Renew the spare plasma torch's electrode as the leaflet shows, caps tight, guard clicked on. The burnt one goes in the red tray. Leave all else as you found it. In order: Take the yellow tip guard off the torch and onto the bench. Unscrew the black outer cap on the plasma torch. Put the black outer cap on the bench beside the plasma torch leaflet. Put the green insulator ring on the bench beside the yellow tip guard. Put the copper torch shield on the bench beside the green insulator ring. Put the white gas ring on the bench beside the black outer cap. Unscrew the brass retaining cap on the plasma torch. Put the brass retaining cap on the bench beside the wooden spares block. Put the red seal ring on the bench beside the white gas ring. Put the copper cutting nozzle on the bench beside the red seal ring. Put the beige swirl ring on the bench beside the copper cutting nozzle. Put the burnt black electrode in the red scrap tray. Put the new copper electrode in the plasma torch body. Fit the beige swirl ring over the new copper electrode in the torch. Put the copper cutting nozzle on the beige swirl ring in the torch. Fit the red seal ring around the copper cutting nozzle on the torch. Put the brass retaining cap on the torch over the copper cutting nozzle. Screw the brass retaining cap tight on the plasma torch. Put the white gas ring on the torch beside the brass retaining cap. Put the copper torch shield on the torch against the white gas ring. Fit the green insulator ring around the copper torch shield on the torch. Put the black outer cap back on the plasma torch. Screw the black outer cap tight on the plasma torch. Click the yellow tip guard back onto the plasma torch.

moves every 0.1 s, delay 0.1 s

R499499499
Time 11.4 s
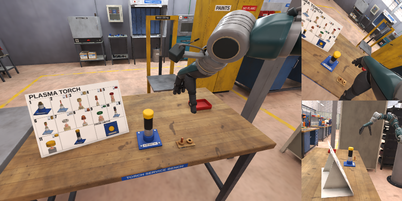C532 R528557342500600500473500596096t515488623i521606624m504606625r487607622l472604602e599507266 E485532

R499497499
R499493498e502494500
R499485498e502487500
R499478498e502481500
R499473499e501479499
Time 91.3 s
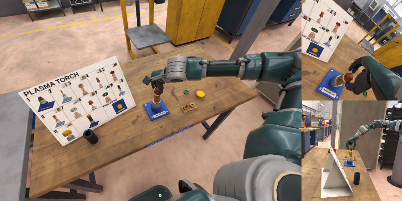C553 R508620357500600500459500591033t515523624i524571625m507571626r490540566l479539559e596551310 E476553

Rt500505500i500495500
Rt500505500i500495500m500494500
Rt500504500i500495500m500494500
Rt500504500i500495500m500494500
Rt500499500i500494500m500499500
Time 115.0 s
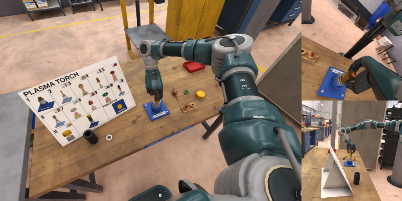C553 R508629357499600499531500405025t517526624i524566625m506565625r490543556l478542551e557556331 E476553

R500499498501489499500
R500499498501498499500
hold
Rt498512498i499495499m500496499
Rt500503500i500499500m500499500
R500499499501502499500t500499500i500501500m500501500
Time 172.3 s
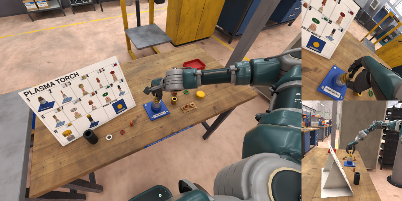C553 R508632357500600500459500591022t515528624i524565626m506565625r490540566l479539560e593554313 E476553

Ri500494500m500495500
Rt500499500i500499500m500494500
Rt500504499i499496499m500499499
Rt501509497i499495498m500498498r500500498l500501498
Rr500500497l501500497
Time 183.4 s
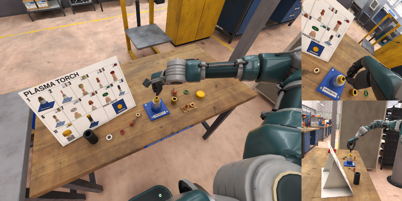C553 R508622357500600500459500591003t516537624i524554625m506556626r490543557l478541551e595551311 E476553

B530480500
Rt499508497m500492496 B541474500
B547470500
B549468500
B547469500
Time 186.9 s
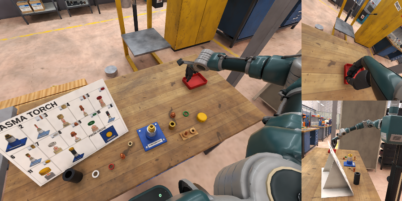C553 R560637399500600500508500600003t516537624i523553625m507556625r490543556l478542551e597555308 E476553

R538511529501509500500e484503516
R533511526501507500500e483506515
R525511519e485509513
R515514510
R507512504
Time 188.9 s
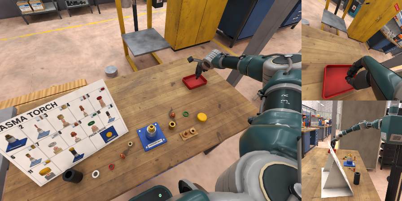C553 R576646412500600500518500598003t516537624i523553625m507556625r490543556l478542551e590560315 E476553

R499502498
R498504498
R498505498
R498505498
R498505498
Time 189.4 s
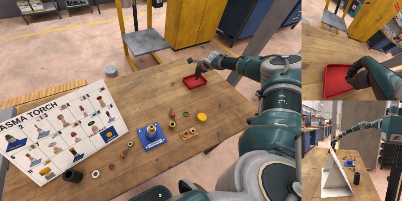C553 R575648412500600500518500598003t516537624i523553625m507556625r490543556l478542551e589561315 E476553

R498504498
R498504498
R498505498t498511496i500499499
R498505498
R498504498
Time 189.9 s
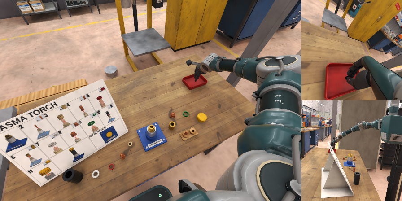C553 R575652412500600500518500598003t516537624i524554625m507556625r490543556l478542551e587562316 E476553

R498504498
R498505498
R498505498
R499504498
R499504498
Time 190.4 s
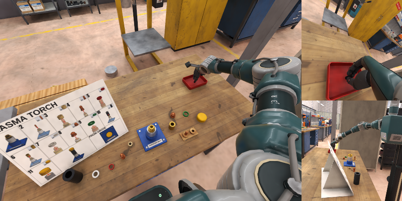C553 R574655412500600500518500598003t516537624i524554625m507556625r490543556l478542551e586564317 E476553

R498504498
R499498498
hold
hold
R499499497
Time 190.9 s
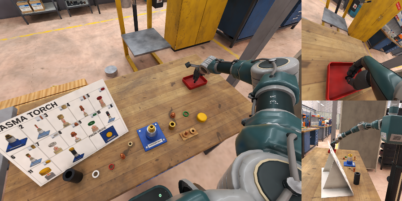C553 R574655412500600500518500598003t516536624i524554624m507555625r490543556l478542551e586564317 E476553

hold
hold
Rt498509497i500499500m499492496
Rt499503499m500497499
Rt500499500i500501500m500501500
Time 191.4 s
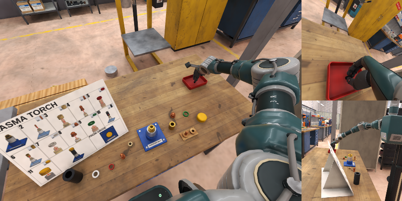C553 R574655412500600500518500598003t516536624i524554625m506556625r490543556l478542551e586564317 E476553

Rt500499500
Rt500498500i500503500m500502500
Rt500498500i500503500m500502500
Rt500495500i500506500m500506500r500499501l500500501
Rt500494500i500508501m500507500r500498503l501498503
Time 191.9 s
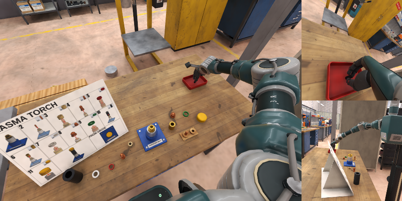C553 R574655412500600500518500598009t515533624i524557625m507558625r490543556l478542551e586564317 E476553

Rt500496500m500506500r500496505l501497504
Ri500505500r500498506l500499504
Ri500502500l500500502
Rl500500502
Rr500500502
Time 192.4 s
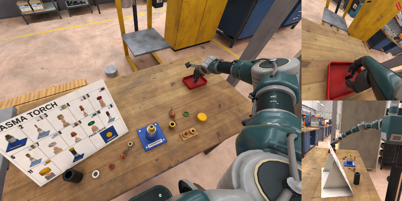C553 R574655412500600500518500598022t515528624i524565625m507565625r490540563l478540556e586564317 E476553

Rr500500502l500500502
Rr500500502
R499498498r500500502l501500502
R499497498
R499492498
R499485497500499500500l500499501
R497476492500496500500
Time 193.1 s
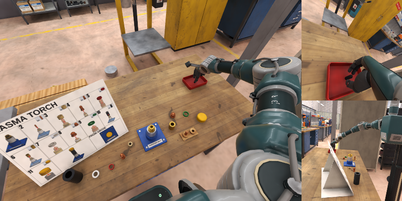C553 R574653412500600500518500598022t515528624i524565625m507565625r490540566l479540559e586564317 E476553

R494471485500493500500
R488471473500491500500
R483474461500489500500
R479476454500488500500
R479478452499488500500
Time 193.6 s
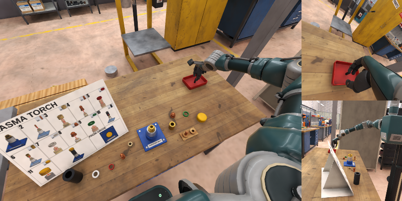C553 R569640400500600501503499600022t515528624i524565625m507565625r490540566l478539560e598557307 E476553

R479479452499488500500
R479478453499488500500
R478478452499488500500
R478479453499488501500
R479485454499488501500
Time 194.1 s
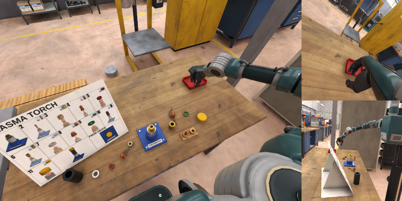C553 R558627374500600501480499598022t515528624i524565625m507565625r490540566l478539560e612555287 E476553

R481494456499488500500
R484505464499488500500
R488514474499488500500
R494514486499491500500
R497510494499494500500
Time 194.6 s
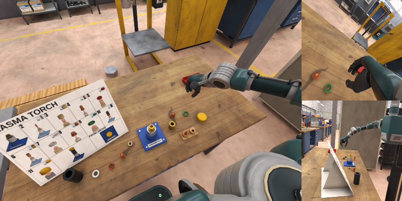C553 R551629359501600500461500592022t515528624i524565625m507565625r490540566l478539560e616555280 E476553

R499505498
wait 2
R499499498
hold
B494504500
B483511500
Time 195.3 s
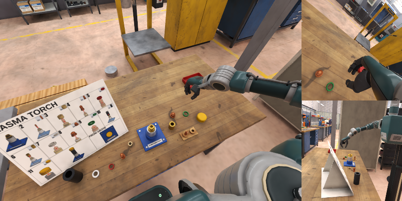C553 R551631358500600499459501591022t515528624i524565625m507565625r490540566l478539560e615555280 E476553

B469520501
R499497494501500500500 B457527501
B450532501
B449533500
B452531501
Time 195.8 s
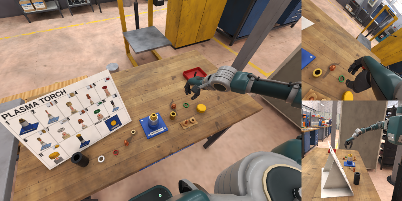C553 R551630357500600500459500591022t515528624i524565625m507565625r490540566l478539560e616554279 E476553

B460526501
B470519501
B484510500
hold
hold
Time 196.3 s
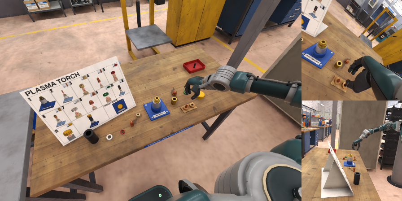C553 R551630359500600500459500591022t515528624i524565625m507565625r490540566l478539560e616555282 E476553

hold
hold
hold
hold
hold
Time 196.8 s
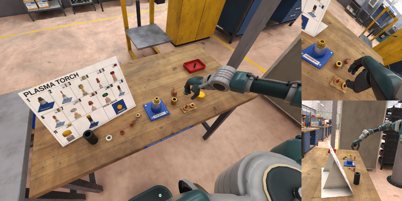C553 R551631358500600500459500591022t515528624i524565625m507565625r490540566l478539560e616555280 E476553

hold
hold
hold
R499506498
R500514498
R500524497
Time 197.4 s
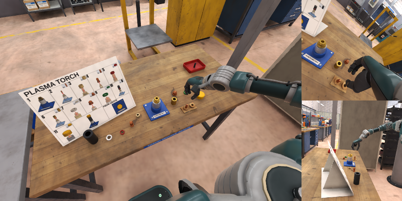C553 R551632358500600500459500591022t515528624i524565625m507565625r490540566l478539560e615555281 E476553

R501529497
R501528497
R500521498
R500512498
R499505498
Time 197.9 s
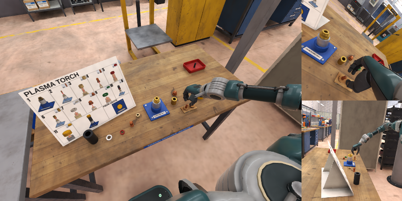C553 R551645358500600499459501591022t515528624i524565625m507565625r490540566l478539560e613555285 E476553

hold
R499500498
hold
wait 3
R500500500
hold
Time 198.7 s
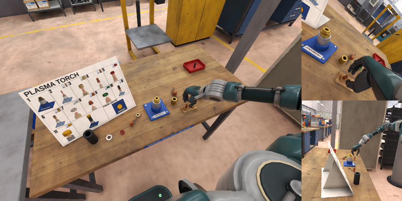C553 R551646358500600500459500591022t515528624i524565625m507565625r490540566l478539560e613556286 E476553

hold
hold
R497504499
R495510498
R496515498501500500500
R498517499
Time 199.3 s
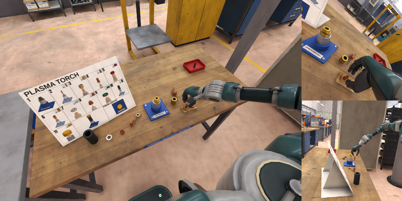C553 R550649358500600500459500591022t515528624i524565625m507565625r490540566l478539560e612556289 E476553

R500513499
R499508499
hold
hold
hold
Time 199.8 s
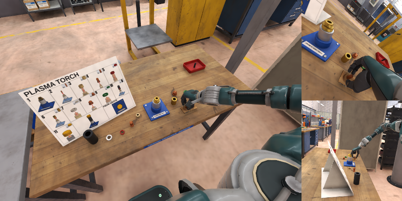C553 R550654358500600500459500591022t515528624i524565625m507565625r490540566l478539560e611557291 E476553

Rt500505500i500495500m500495500
hold
Rt499505500i500495500m500495500
Rt499505500i500495500m500495500
Rt500505500i500495500m500495500
Rt500505500i500494500m500495500
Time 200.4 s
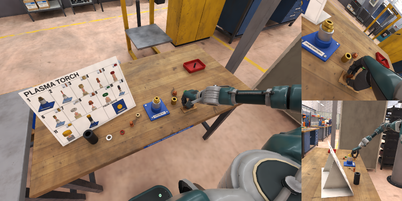C553 R550654358500600500459500591011t515534625i524559626m507559625r490540566l478539560e611557291 E476553

Rt500500499i500494500m500495500
Rt500503499i499497499m500499499
Rt501508498m499497499r500500499l500500499
Rt501514496i499498498m499497497r500500497l501500497
Rm499496498
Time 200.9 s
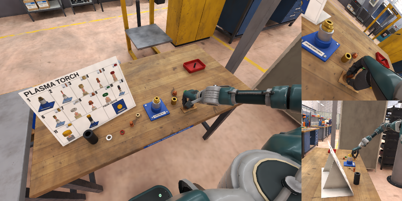C553 R550654358500600500459500591005t515535625i524554625m506556626r490540566l478539559e611557291 E476553

Rt501510497m500496498r500500497l501501497
Rt501510497i499496499r500500497l501501497
Rt501511496i498495498m500495498r500500497
Rt501512496r500500497l500500498
Rr500500497l500500498
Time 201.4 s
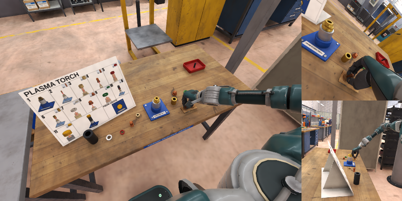C553 R551654358500600500459500591003t515537624i524555625m506555625r490540561l479540555e611557291 E476553

Rl500500498
R499495499r500501498l500501498
R499488499
R497478499
R493472498t500512496r499501499l500501499
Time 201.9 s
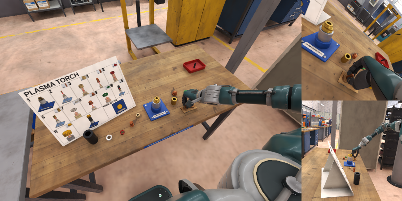C553 R550651358500600500459500591003t515537624i523555625m506555625r491541558l479541552e612556288 E476553

R483468497
R471467497
R460465498r500501499
R454464498
R452463497500501500500
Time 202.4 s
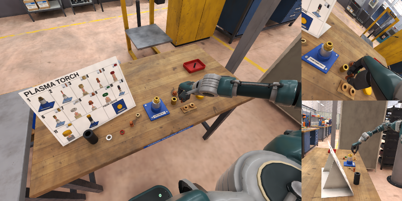C553 R537634358500600501459500591003t515537624i523555625m506555625r490542556l478542551e610556292 E476553

R452464497
R452473497e479495532
R452489497e473495535
R459504498e474498531
R473514498
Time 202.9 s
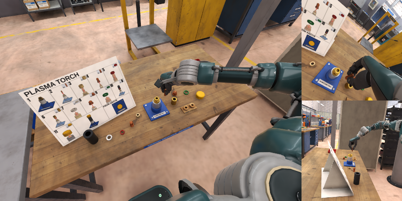C553 R513622357500600501460500592003t515537624i523555625m506555625r490542556l478542551e598554308 E476553

R487514498
R496509498
R499503498
hold
hold
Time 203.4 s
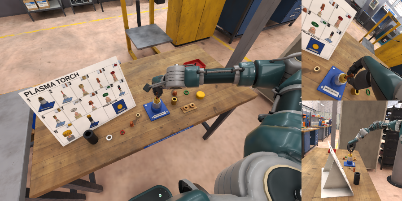C553 R508627356500600500460500592003t515537624i523555625m506555625r490542556l478542551e595556311 E476553

hold
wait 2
R499500500
R497500502
R497501502
R498503500t499511496r500501499
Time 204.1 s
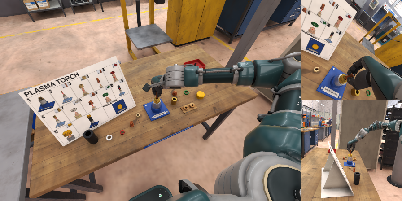C553 R508628357500600500460500592003t515537624i523555625m506555625r490542556l478542551e595556311 E476553

R499504498
R500504498
R500504499
R500505499
R499505499
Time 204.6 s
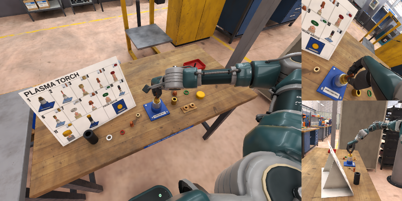C553 R508630357500600500460500592003t514537624i523555625m506556625r490543556l478542551e594557312 E476553

R499505499
R499503499
R499499499
hold
Rt502511497m500494497
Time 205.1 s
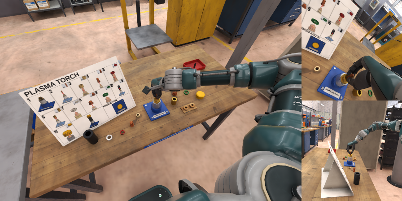C553 R508631357500600500460500592003t513537624i523554625m506555625r490543556l478542551e594557312 E476553

hold
R500498499
hold
Rt501508498i500497499m500496498
Rt500502500i500499500m500499500
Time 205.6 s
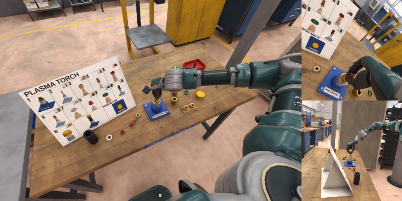C553 R508631357500600500460500592003t514537624i523554625m506555625r490543556l478542551e594557312 E476553

Rt500499500i500501500m500501500
Rt500498500i499502500m500501500
Ri499502500m500502500
Rt500498500i500503500m500503500
Rt500494500i500507500m500508500r500499502l500499501
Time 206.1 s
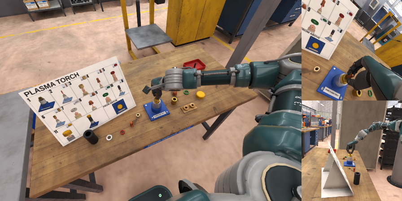C553 R508631357500600500460500592008t514534625i523557625m506558626r490543556l478542551e594557312 E476553

Rt501489500i501512500m500512500r500498506l501497503
Ri500511501r500499504l500498505
Rm500506500r500497504l500499503
Ri500503500r500499505l500500502
Rl500501503
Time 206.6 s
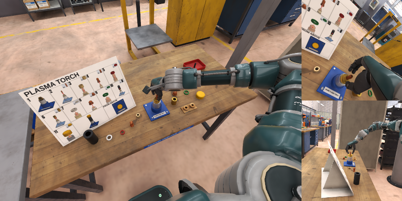C553 R508631357500600500460500592031t514523625i523569626m506570625r490540561l478539555e594557312 E476553

hold
Rr500500502l500500503
Rr500500501
hold
R499499499l501500501
hold
R499496499
R499490498
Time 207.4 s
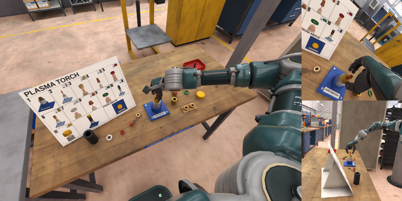C553 R508631357500600500460500592032t514523625i524570625m506570625r490540566l479539560e594557312 E476553

R499483498
R499474498
R494469496
R481470490
R468481485
